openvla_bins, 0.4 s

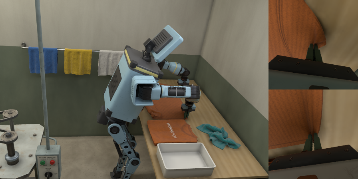R 442 234 2131, -11 87 48, 98 1 20, 7. L 487 8 2557, -9 88 47, 98 1 17, 3. Base. Camera 1981, 11 -87 -47

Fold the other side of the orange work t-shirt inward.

128 128 129 128 129 129 5 128 128 128 128 128 128 6 128 128 128
